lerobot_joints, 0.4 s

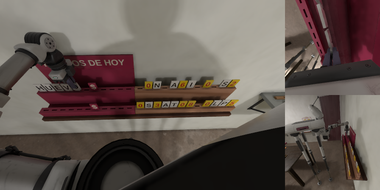R joints -67 99 82 97 79 97 80, 732 152 1016, 0 -1 -100, 93 -37 0, 5. Torso joints 644. Base. Head -23 52. Camera 239 -29 1428, 56 -24 -79, -39 -92 0
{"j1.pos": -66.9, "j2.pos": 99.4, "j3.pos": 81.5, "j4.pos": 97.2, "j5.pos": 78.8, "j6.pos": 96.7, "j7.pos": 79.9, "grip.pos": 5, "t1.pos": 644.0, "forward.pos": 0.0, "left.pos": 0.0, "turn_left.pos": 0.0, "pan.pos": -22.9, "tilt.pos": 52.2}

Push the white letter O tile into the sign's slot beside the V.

{"j1.pos": -66.9, "j2.pos": 98.5, "j3.pos": 82.7, "j4.pos": 97.5, "j5.pos": 79.8, "j6.pos": 95.9, "j7.pos": 79.9, "grip.pos": 0, "t1.pos": 643.6, "forward.pos": -0.1, "left.pos": -0.1, "turn_left.pos": 0.0, "pan.pos": -22.8, "tilt.pos": 52.2}
